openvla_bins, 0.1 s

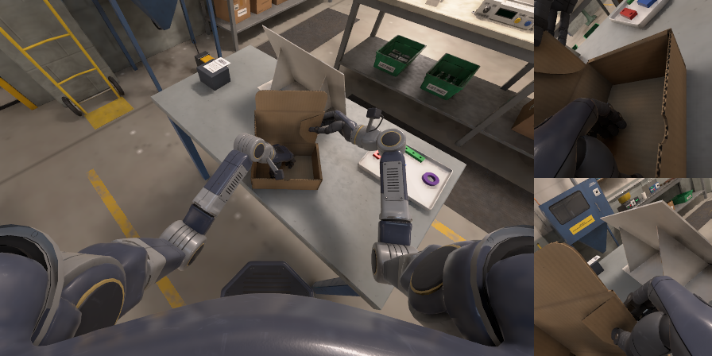R 151 -169 660, -91 12 40, 10 -86 49, 2, tips 15 38 123, 22 55 125, 4 56 125, -12 58 120, -28 58 109. L 53 -30 750, 0 49 87, -81 51 -29, 61, tips 15 -9 125, 21 -86 125, 4 -84 125, -12 -87 121, -28 -89 109. Base. Head 0 60. Camera 1454, 0 -50 -87

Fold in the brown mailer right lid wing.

128 129 127 128 128 129 14 128 127 128 128 130 128 128 129 128 128 129 128 128 129 128 128 128 128 128 128 128 169 128 128 128 128 128 128 128 128 128 128 128 128 128 128 128 128 128 128 128 128
